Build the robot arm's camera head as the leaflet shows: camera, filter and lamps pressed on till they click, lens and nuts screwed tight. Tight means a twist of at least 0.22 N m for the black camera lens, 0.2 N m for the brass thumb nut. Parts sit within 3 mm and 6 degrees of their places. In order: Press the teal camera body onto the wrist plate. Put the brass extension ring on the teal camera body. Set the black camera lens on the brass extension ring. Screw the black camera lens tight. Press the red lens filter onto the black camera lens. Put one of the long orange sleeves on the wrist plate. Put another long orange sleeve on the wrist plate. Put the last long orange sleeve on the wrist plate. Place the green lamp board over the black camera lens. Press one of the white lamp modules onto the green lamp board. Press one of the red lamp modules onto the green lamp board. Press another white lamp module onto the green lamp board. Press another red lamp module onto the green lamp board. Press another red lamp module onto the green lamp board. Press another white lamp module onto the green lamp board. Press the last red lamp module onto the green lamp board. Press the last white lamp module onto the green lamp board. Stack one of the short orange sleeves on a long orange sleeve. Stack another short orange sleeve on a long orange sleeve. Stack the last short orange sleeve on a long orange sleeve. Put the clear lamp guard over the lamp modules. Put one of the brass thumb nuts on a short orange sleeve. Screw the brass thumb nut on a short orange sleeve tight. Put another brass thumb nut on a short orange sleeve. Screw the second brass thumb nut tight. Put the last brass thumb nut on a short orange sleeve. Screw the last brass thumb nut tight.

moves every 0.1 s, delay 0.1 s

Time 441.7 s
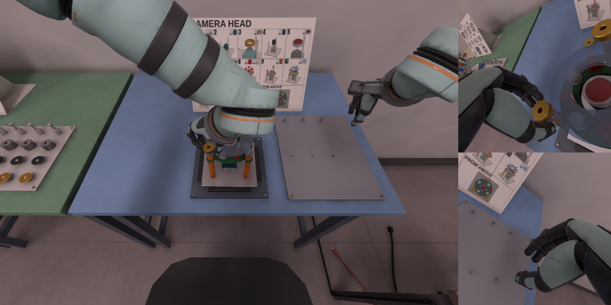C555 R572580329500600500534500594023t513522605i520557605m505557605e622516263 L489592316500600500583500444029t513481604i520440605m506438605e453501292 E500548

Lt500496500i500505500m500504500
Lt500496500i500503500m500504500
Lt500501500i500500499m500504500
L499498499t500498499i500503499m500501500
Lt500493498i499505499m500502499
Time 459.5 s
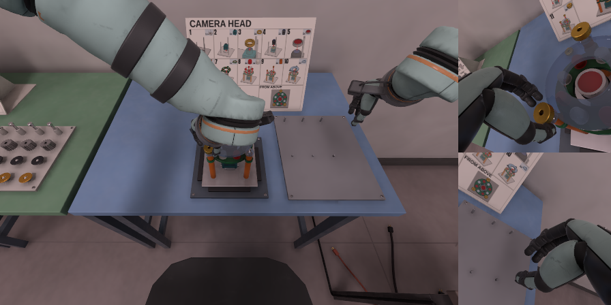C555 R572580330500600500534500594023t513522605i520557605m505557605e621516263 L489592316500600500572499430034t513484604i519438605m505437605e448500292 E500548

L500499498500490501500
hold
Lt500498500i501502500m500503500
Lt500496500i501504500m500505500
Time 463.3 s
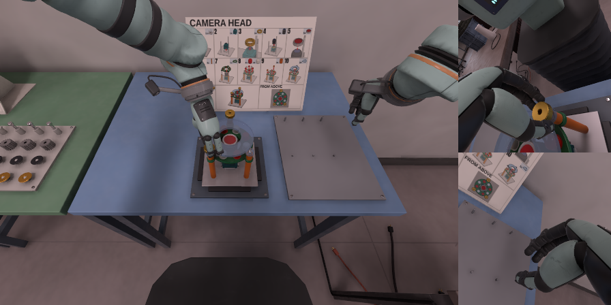C555 R572580329500600500534500594023t513522605i520557605m505557605e622516263 L489593316500600500449500586025t513480604i520443605m505443606e446502293 E500548

hold
hold
Lm501500500
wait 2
L499499499500478500500e494493495
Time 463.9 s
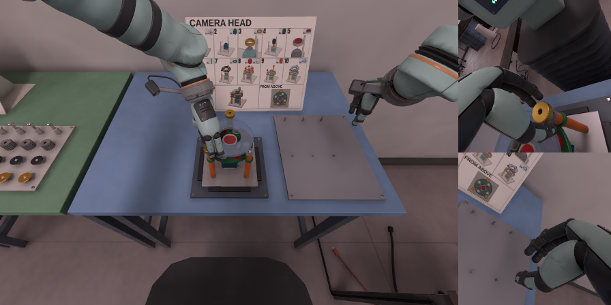C555 R572580329500600500534500594023t513522605i520557605m505557605e622516263 L489592316500600500449500586034t513484604i520437605m505437606e446502293 E500548

L499499499500456500500
L498498498501449500500
L498497498501448500500
L499498499500448500500
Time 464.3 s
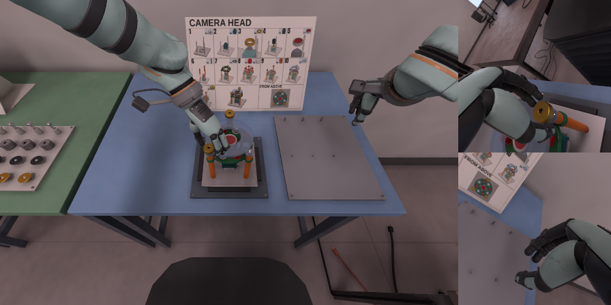C555 R572580329500600500534500594023t513522605i520557605m505557605e622516262 L489593316500600500413500549034t513484604i520437605m506438606e440496289 E500548

L500498499500448499500
L500499500500447499500
L499499499500448500500
L497499498500449501500e462523509
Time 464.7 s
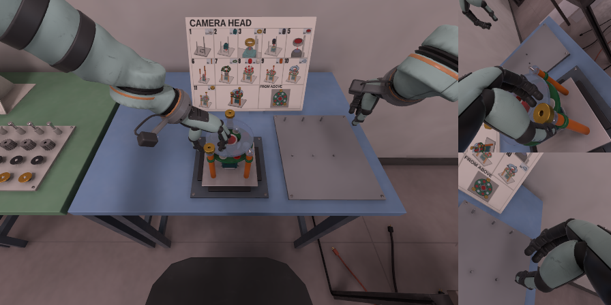C555 R572580329500600500534500594023t513522605i520557605m505557605e622516263 L490593316500600500404500471034t513484604i520437605m506438606e430492284 E500548

L496498498500448501500
L498497499501447500500e511508511
L501498499501448500500
L502498499501448500500
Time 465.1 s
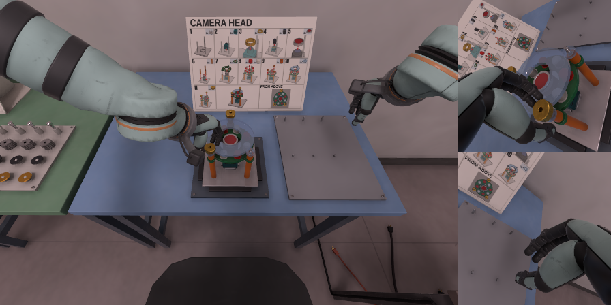C555 R572579329500600500534500594023t513522605i520557605m505557605e622516263 L489593316499600499453498412034t513484604i520437605m506438606e423499287 E500548

L501498498501448500500
L501499499501448500500
L500499499501448501500
L499499499501448501500
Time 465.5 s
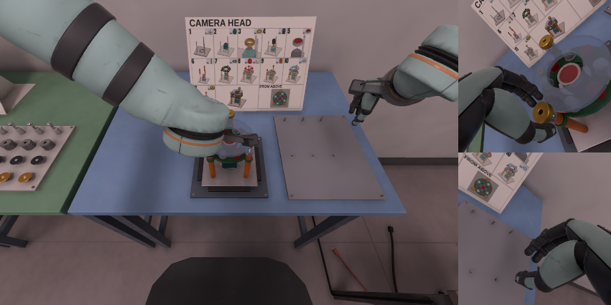C555 R572580329500600500534500594023t513522605i520557605m505557605e621516263 L489592316501600499530499405034t513484604i520437605m506438606e440498291 E500548

L500499498500451500500
L501499498500470500500
hold
L499498499500499500500
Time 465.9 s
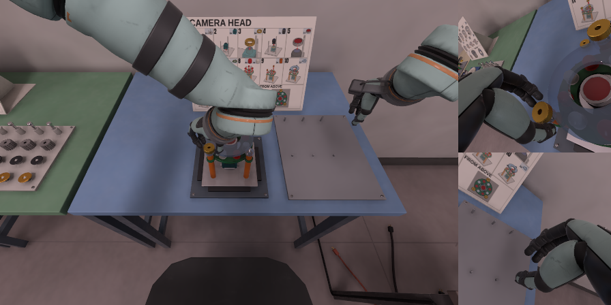C555 R572580329500600500534500594023t513522605i520557605m505557605e621516263 L489592316501600499582499443034t513484604i520437605m506438606e451502293 E500548

Lt500497500i500503500m500503500
Lt500495500i500505500m500506500
L499499499i500505500
Lt500496500i500506500m500506500
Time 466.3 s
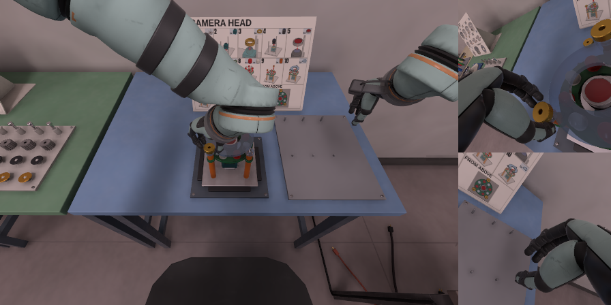C555 R572580329500600500534500594023t513522605i520557605m505557605e622516263 L489592316501600499583499444029t513482604i520440605m506440606e452502293 E500548

Lt500496500i500506500m500506500
Lt500496500i500506500m500501500
Lt500500499i500501500m500502499
Lt500496499i499502499m499504498
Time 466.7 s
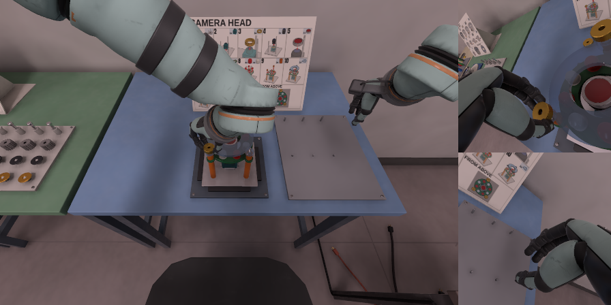C555 R572580329500600500534500594023t513522605i520557605m505557605e622516263 L489592316501600499583499444021t513479605i520445606m506444606e452502293 E500548

Lt501492498i499504498m499505498
hold
L499499498500503500500
L499499499500521500500
L499498499501540500500t500494499
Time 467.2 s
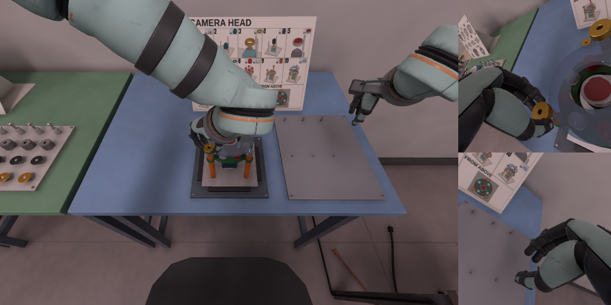C555 R572580329500600500534500594023t513522605i520557605m505557605e621516262 L489593316500600499579499438019t513478604i520445605m505445605e452502292 E500548

L499498499501548500500t500493498
L499499499500549500500t500492498i499505499m501505498
L499499499499549500500t500490498
L499498499499549499500m500506498e458500495
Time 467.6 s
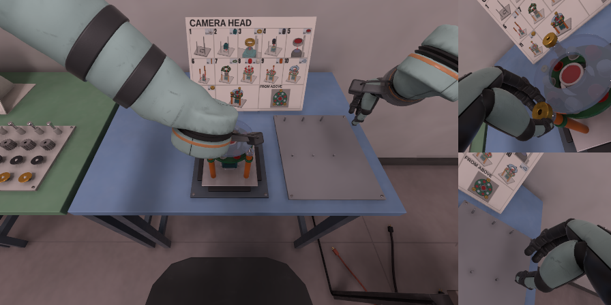C555 R572580329500600500534500594023t513522605i520557605m505557605e622516263 L489593316499600500518500402019t513478604i520446605m505445605e441498290 E500548

L499499499500549499500
L499499499500549499500
L499499499500549500500t499490497
L499499499500549500500e488495491
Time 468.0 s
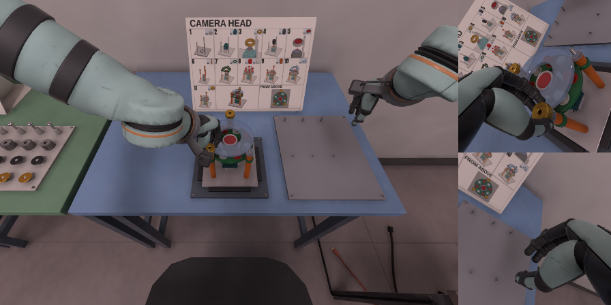C555 R572580329500600500534500594023t513522605i520557605m505557605e622516263 L489593316499600499446499416019t513477604i520446605m505446605e424499288 E500548

L499500499499549499500
L500499500500549499500e546474490
L501497500500548499500e544487499
L500498500499549500500
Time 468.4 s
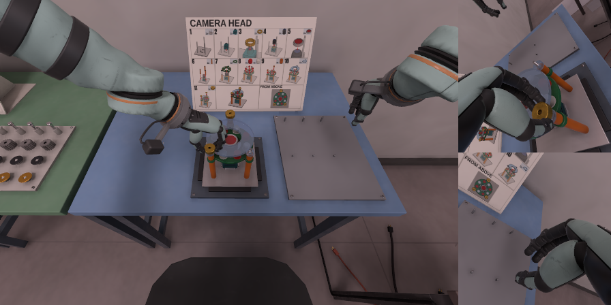C555 R572580329500600500534500594023t513522605i520557605m505557605e622516263 L490593316500600501403500476019t513478604i520446605m505446605e429492283 E500548

L498499500500549501500
L498500501500549501500t497489497i500503499m501504499
L499500501500549501500
L499499501500546500500t495490498i500504499
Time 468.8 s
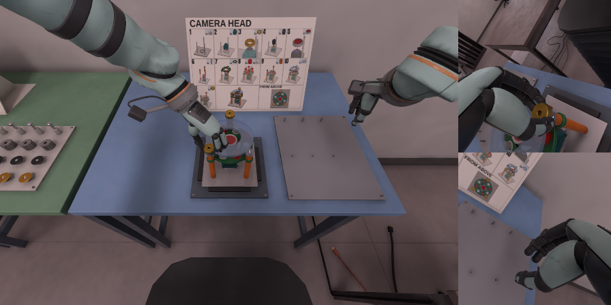C555 R572580329500600500534500594023t513522605i520557605m505557605e622516263 L489593316500600500413500549019t515477604i520446605m505446605e439495288 E500548

L500499500500528500500
L499499499500510501500
hold
hold
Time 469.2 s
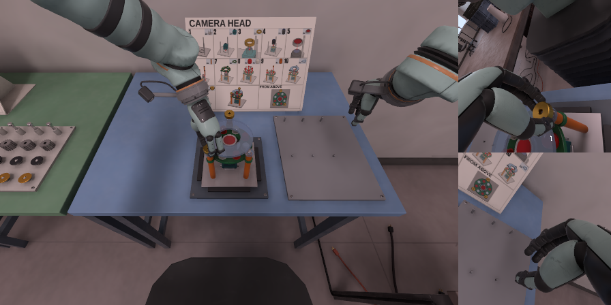C555 R572580329500600500534500594023t513522605i520557605m505557605e621516263 L489593316499600500435499576019t514477604i520445605m506446606e444500292 E500548

hold
hold
L499500499500509499500
L499500499500517499500
L499499500500513500500
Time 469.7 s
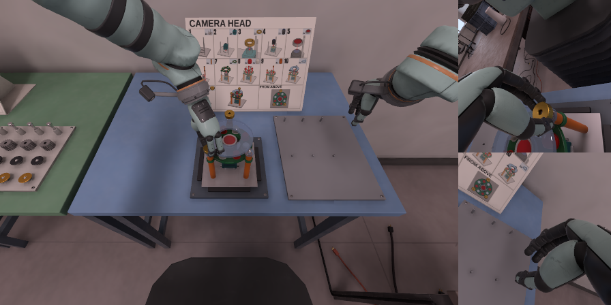C555 R572580329500600500534500594023t513522605i520557605m505557605e621516263 L489593316500600500440500580019t514477604i520446605m506445606e444501292 E500548

hold
hold
Lt495491497m500507497
hold
hold
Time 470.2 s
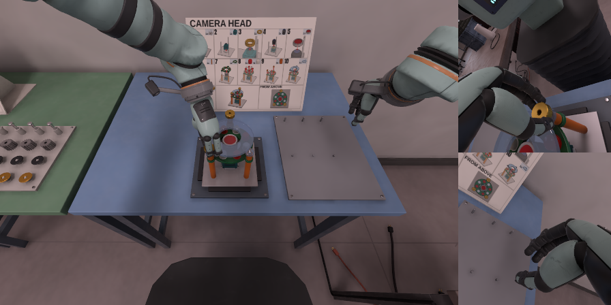C555 R572580329500600500534500594023t513522605i520557605m505557605e622516263 L489593316500600500449500586019t514477604i520446605m506445606e446502294 E500548

Lt497495499i499502499m500503499
Lt500500501i500500501m500500501
Lt500501500i500499500m500499500
Lt500502500i500499500m500498500
Lt500502499i500498499m500498499
Lt500503500i500497500m500497500
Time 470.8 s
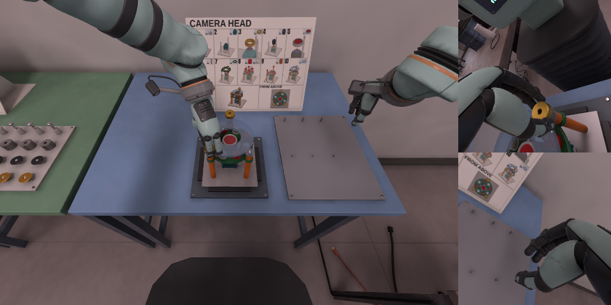C555 R572580329500600500534500594023t513522605i520557605m505557605e622516263 L489593316500600500449500586023t514479605i521444606m506443606e446502293 E500548

Lt499508500i500491500m500492500
Lt499506500m500493500
Li499495500
hold
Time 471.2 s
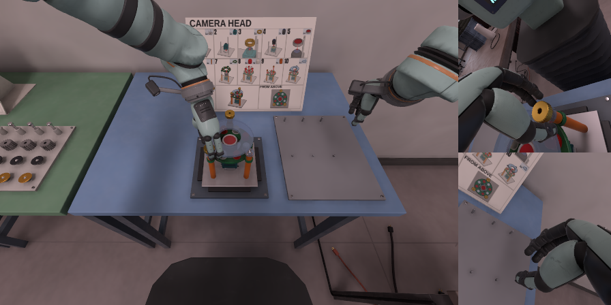C555 R572580329500600500534500594023t513522605i520557605m505557605e622516263 L489593316500600500449500586037t514485604i521436606m506436606e446502293 E500548

hold
hold
Lt499500500
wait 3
L500499498500480500500
L500499498500459500500
L498498498500452500500e482483486
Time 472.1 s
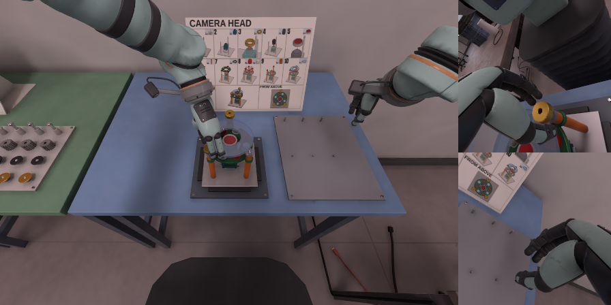C555 R572580329500600500534500594023t513522605i520557605m505557605e621516263 L489593316499600500439500579038t513486604i520435606m506435606e444501293 E500548

L498498499500451499500
L499498499501451499500
L499498499501452500500
L499498499500452500500
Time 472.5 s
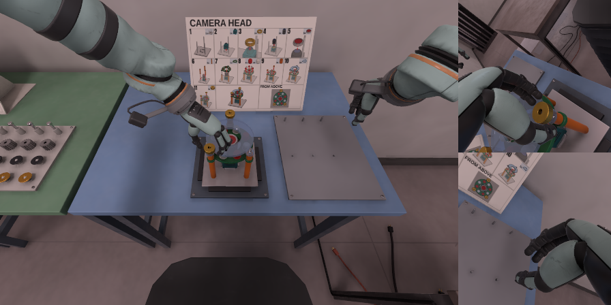C555 R572580329500600500534500594023t513522605i520557605m505557605e622516263 L489593316500600500402500517038t513486604i520435606m506435606e437494286 E500548

L500499499500452500500
L499499498500452500500
L497498498500452500500e467525511
L497497499501451500500
